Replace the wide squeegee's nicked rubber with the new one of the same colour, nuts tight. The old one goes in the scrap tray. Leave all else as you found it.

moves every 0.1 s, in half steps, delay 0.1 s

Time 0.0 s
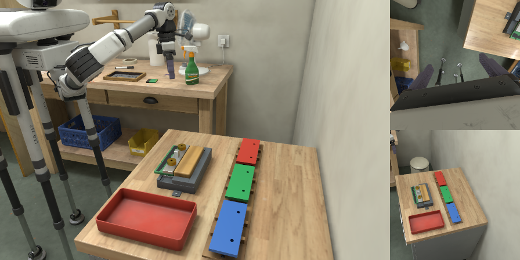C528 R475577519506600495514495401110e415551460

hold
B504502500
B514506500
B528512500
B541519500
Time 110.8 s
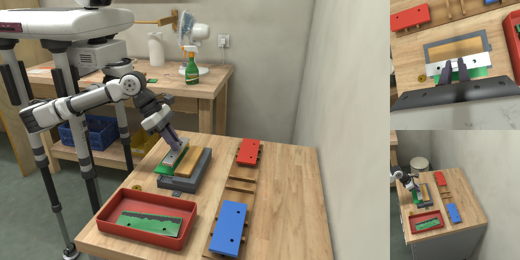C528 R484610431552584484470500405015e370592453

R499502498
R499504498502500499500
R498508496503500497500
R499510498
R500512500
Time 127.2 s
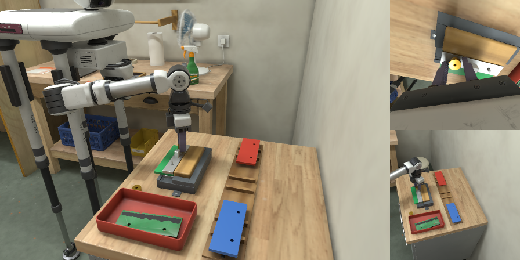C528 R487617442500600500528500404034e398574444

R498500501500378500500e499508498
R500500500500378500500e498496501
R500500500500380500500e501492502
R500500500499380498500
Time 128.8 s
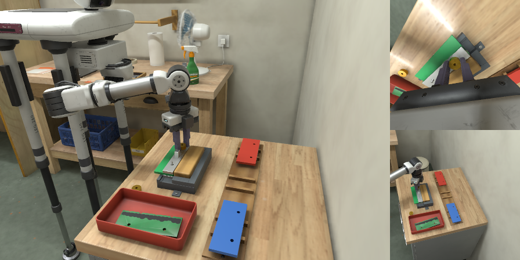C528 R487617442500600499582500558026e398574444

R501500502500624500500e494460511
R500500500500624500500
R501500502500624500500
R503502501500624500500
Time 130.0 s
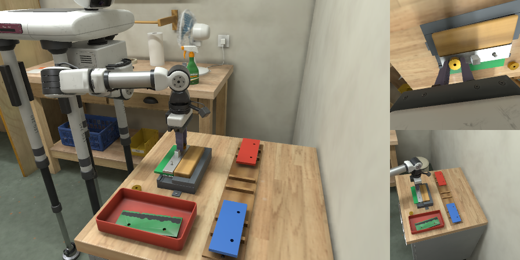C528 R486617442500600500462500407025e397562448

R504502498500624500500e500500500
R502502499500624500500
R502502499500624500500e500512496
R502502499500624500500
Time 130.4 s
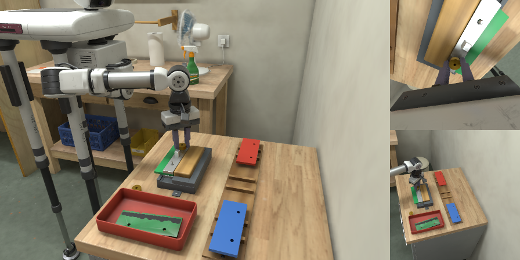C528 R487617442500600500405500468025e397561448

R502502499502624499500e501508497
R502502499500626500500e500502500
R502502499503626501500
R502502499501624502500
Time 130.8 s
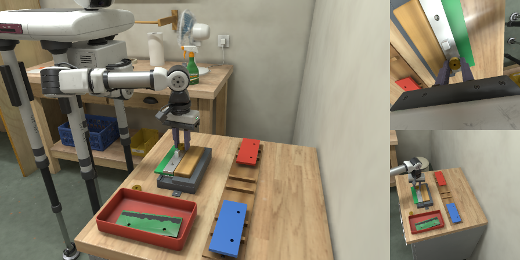C528 R487617442501600500414501551025e397561448

R502502499501616502500e501490502
R500502500500576500500e499514494
R500502500500532500500
hold
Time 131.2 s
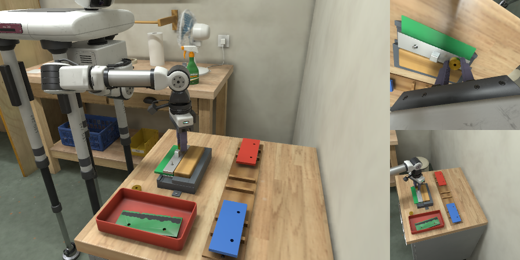C528 R487617442500600500471500596025e397559449

hold
R500502500500498500510
R500502500500488500509
R500502500500448500500
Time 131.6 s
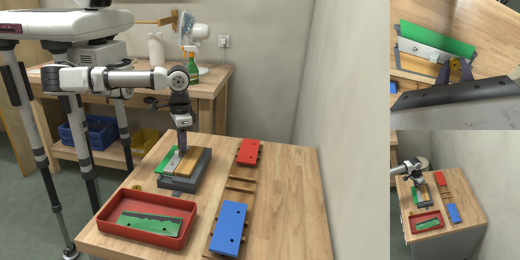C528 R487617442500600500473500596025e397560449

R500502500500406500500
R500500500500382500500
R502498499499378498500
R500500500499378498500
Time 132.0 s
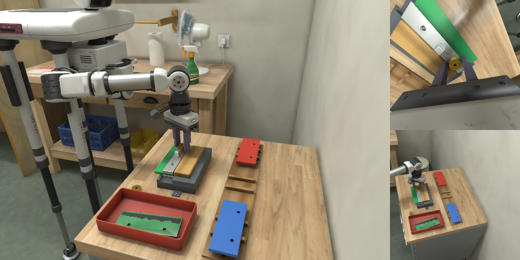C528 R487617442500600500421500562034e397564447

R500500500500378500500e503540488
R500500500500378500500
R499500498500378500500
R499502498499378498500e502506499
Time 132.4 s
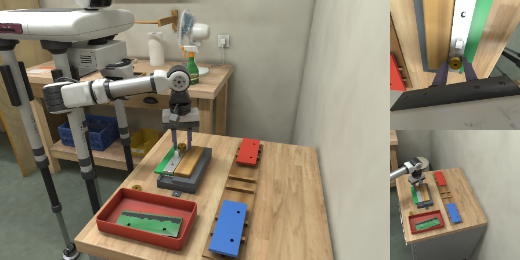C528 R487617442500600501402500483034e398572445

R500500500499378498500e503496501
R500498500497380499500
R500500500500378500500e502500499
R500502500500378500500e503494501
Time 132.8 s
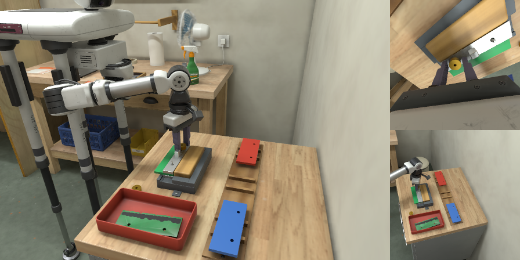C528 R487617442500600500447500415034e398573444

R500500500500378500500
R500500500499378498500e498498501
R500500500499378498500e496496502
R498500501499378498500
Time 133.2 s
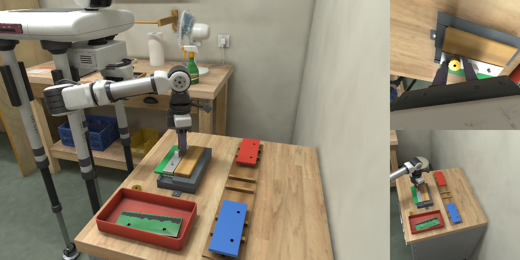C528 R487617442500600500529500404034e398574444

R500500500500378500500e500500500
R502500499500378500500e501490502
R500498500500380500500
R500500500500378500500e497504499
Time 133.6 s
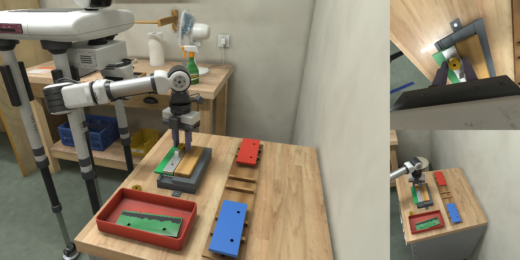C528 R487617442500600500591500458034e398573445

R500502500500378500500e496496502
R500500500500378500500
R500500500499378498500
R502500499499378498500e498498501
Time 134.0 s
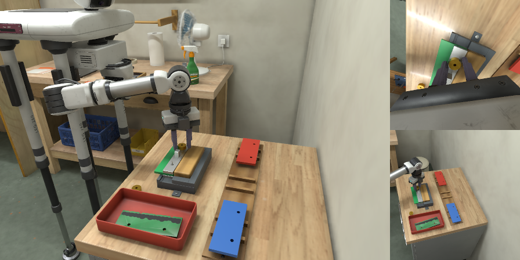C528 R487617442500600500592500539034e398573444

R500500500500386500487e497486503
R498498501498428501500
R500500500500480500500
R500502500500544500500
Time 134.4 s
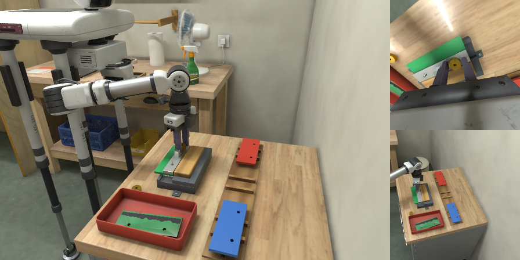C528 R487617442500600499551500586027e398573445

R500502500500592500500
R500502500500618500500
R500502500501622502494
R500502500503622501500
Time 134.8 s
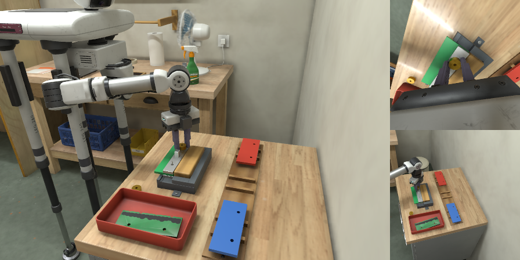C528 R487617442500600499591500541027e397570445

R500502500500622500500
R500502500500622500500
R501502502500620500500e501478508
R503502501500620500500e501494502
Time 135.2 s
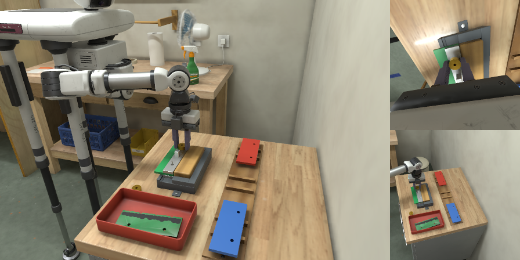C528 R487617442500600500591500459026e397563448

R503502501501622502500e503496501
R502502499501622502500e501504497
R502502499500622500500
R502502499500622500500e498510496
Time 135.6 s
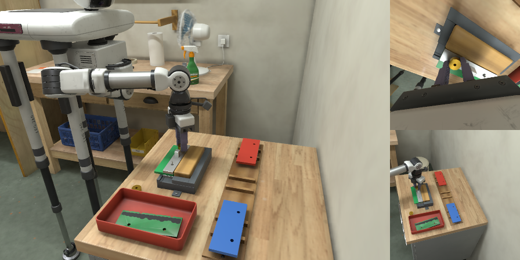C528 R487617442499600500531500405026e397561448

R503502501500622500500
R502502499500622500500e499504498
R502502499500620500500e499504498
R502502499500620500500e500502500
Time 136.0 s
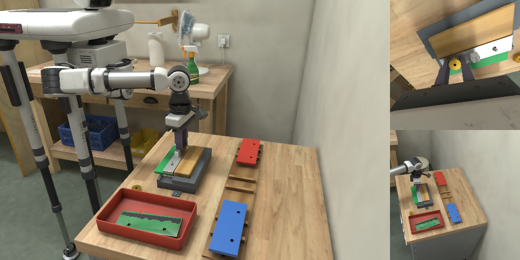C528 R487617442500600500449500414026e397561448

R502502499500622500500e499506498
R502502499500622500500
R502502499500622500500e498510496
R502502499500622500500e502504499
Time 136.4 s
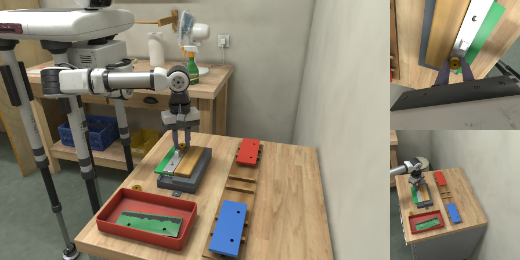C528 R487617442500600500402500480026e397561448

R502502499501622502500e500500500
R502502499501622502500e502500499
R502502499501622502500
R502502499500622500500
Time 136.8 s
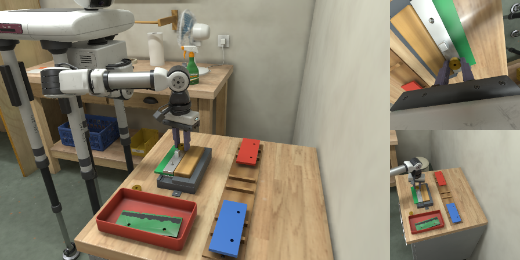C528 R487617442500600500420500560026e397562448

R502502499500614500500e499466513
R502502499500574500500
R500502500500532500500
hold
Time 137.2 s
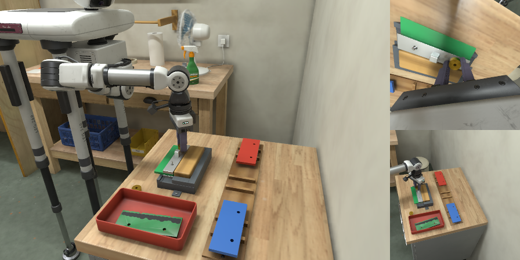C528 R487617442501600500471500596026e397557450

hold
R500502500500496500510
R500502500500486500508
R500502500500448500500
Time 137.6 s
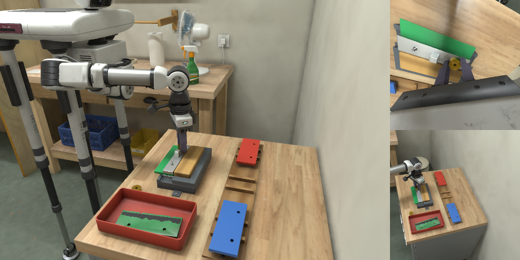C528 R487617442501600500472500596026e397556450

R500502500500408500500
R500502500500382500500
R500500500499376498500
R500500500499378498500
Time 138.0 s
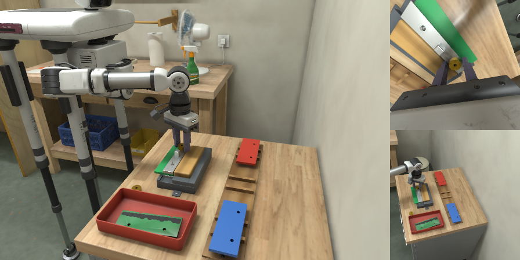C528 R487617442500600500421500561034e397561448

R500500500499378498500
R500500500498378501500e510540487
R502500499500378500500
R500500500500378500500
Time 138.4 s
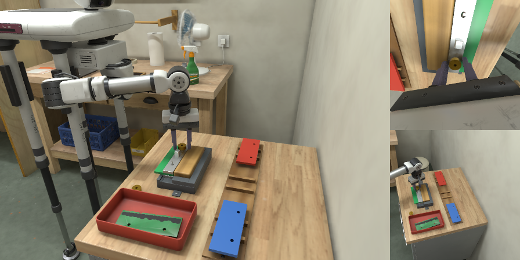C528 R487617442500600500402500481034e397569446

R500500500499378498500
R500500500499378498500e502502499
R500500500500378500500e503492501
R499498498500378500500
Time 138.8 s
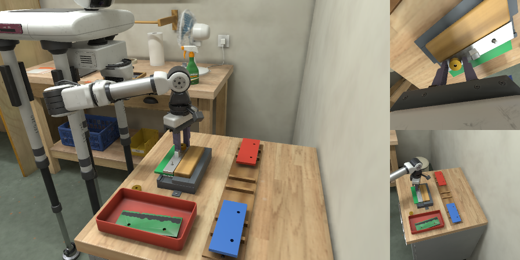C528 R487617442500600501449500414034e398574444

R500500500499378498500e496496502
R500502500499378498500
R500500500497378499500e502504499
R500500500500378500500e498496501
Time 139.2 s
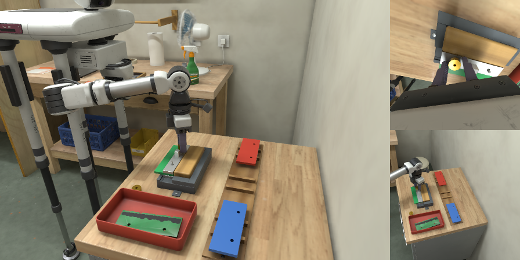C528 R487617442500600500530500405034e398573445

R500500500500380500500e499490503
R500498500500380500500
R500500500500378500500e501512497
R500500500500378500500e498496501
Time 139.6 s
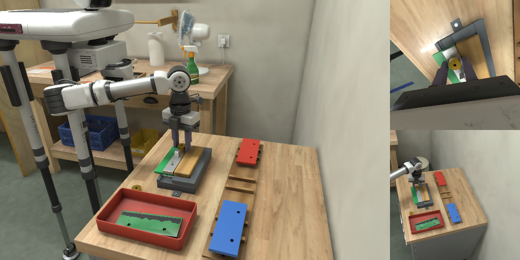C528 R487617442500600500591500458034e398573444

R500500500500378500500
R500500500499378498500e499508498
R502502499500378500500e496494502
R500500500500378500500
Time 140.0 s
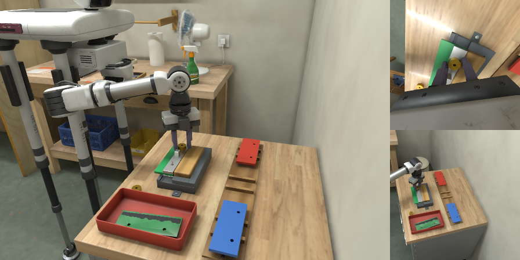C528 R487617442500600500592500540034e398575444

R500498500500386500487e504506498
R500500500500426500500
R500500500500480500500
R500500500500544500500
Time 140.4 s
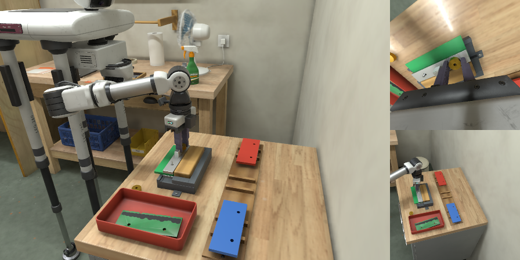C528 R487617442500600500550500587027e398575444

R500500500500592500500
R500500500500618500493
R501502502500622500504
R501502502500622500500
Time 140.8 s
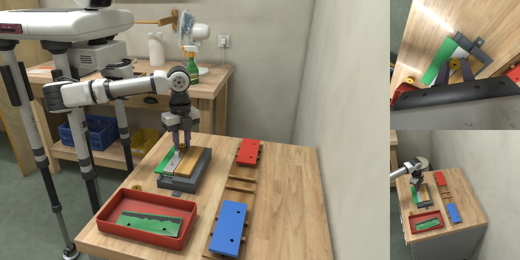C528 R487617442500600499591500542027e398571445

R501502502501622502500
R501502502501622502500
R501502502501622502500
R501502502500622500500e500474509
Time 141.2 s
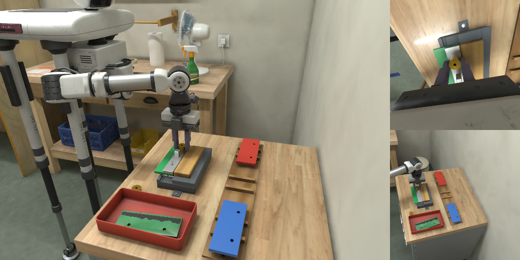C528 R486617442499600499592500460027e397565447

R503502501500622500500e499492503
R503502501500622500500
R503502501500622500500e501506497
R504502500500622500500
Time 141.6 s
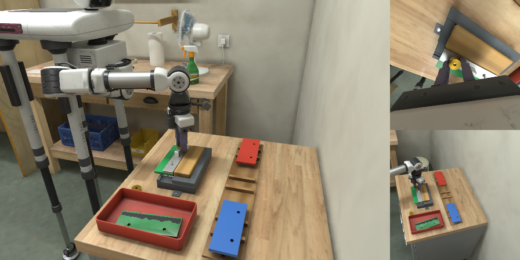C528 R486617442499600500531500405027e397561448

R504502500502622499500e502514495
R504502500500624500500e502502499
R504502500500624500500e500502500
R504502498500622500500e499504498
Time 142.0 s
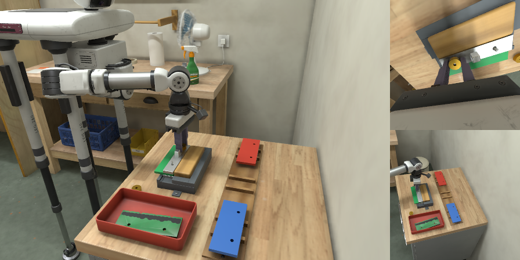C528 R486617442499600500449500414027e397562448

R504502498500622500500
R504502498500622500500e497508497
R504502498500622500500
R504502498500622500500e500512496
